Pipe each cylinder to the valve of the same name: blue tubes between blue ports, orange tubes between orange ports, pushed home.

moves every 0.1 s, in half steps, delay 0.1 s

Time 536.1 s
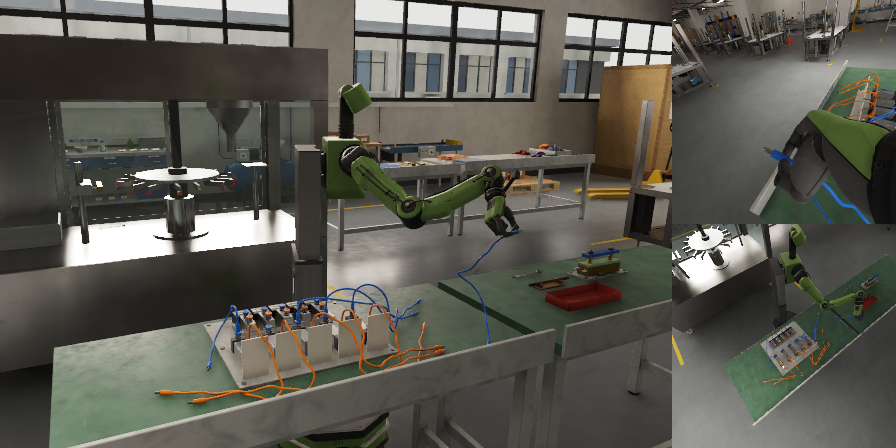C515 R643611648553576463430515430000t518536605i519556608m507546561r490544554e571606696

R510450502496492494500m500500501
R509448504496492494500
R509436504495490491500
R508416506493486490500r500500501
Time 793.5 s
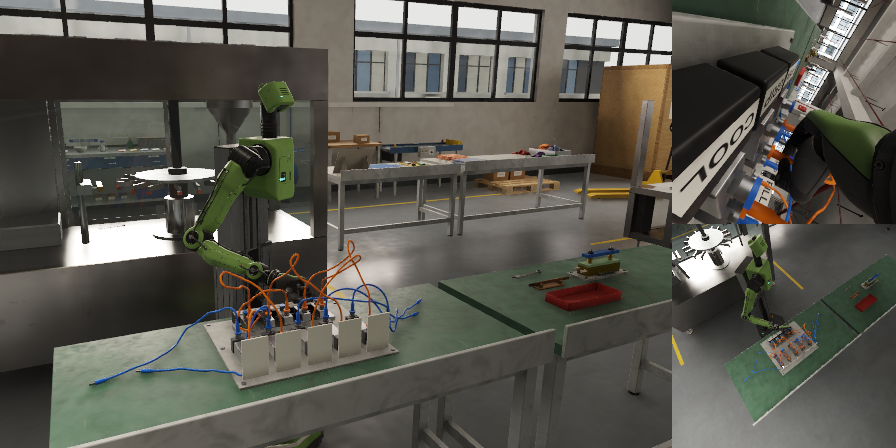C515 R481679670541523412590501543000t518537606i519557608m506546562r490544555e378644734

Rt502520486i505479484
Rt503523483i506476481
Ri506477482
Rt502516489i504483488
Rt500506497i501493497
Rt500499500i500501500
Rt500498500i500502500
Rt500497500i500503500
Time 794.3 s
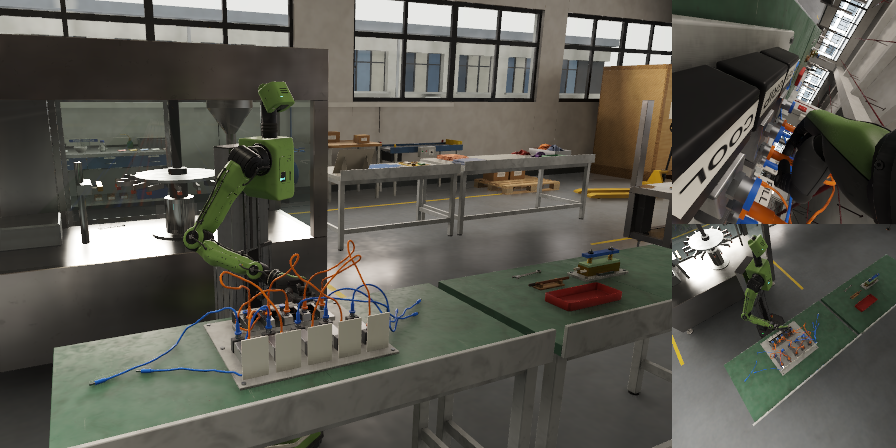C515 R481679670541524412590501543002t518535606i518559609m506546562r490544555e378644735

Rt500496500i499503499
Rt500493500i499507499m500499505r500498504
R500498500t500495500m500498507r500499505
Ri500503500m500500507r500497507
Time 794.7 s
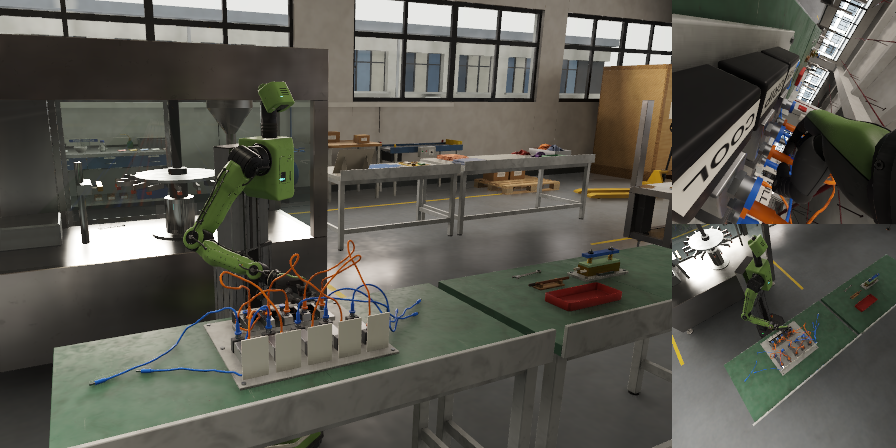C515 R481679670541524412590501543010t517529606i517565608m506544566r490542558e377644734

Rm500500506r500498507
R499498502m500499505r500499505
R493492515499496502500m500499504r500500503
R486482527501492503500
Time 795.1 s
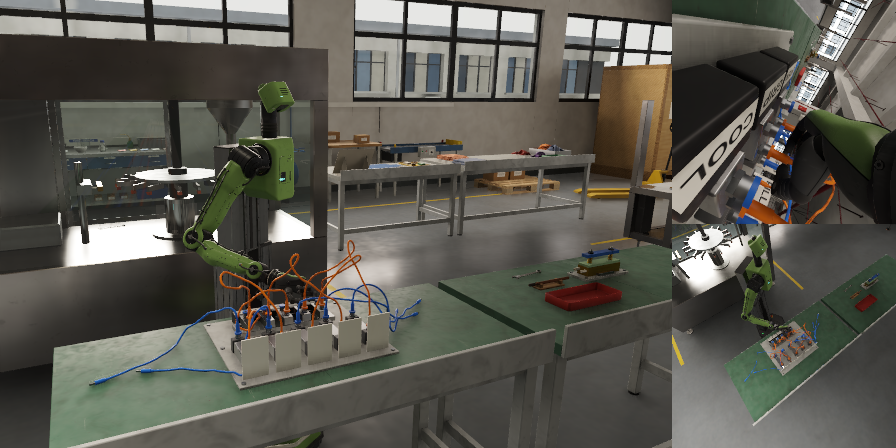C515 R480678670542524412590501543011t518529606i518566608m506544572r490540565e377644734

R482462531498486505500
R482446531490478509500
R485446524486474511500
R491450516483474514500
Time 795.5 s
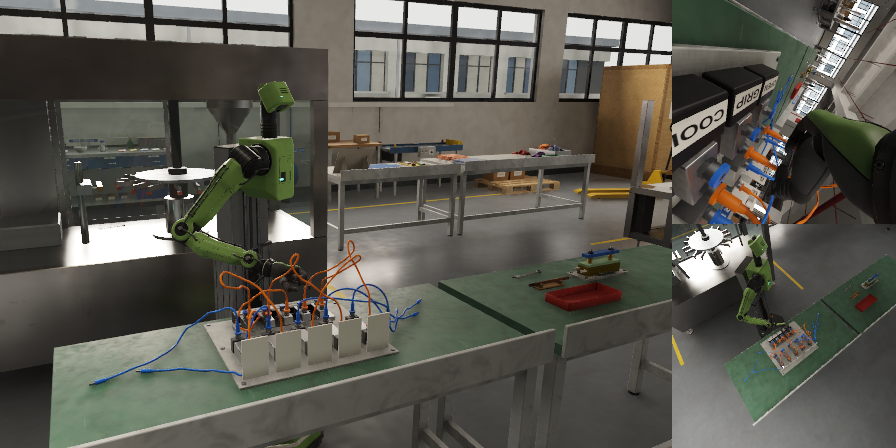C515 R477668678554522418582510556011t518529606i518566608m506544574r490540566e366632726

R497454512482474516500
R499460513481476518500
R500468509482482520500
R500472504485490519500
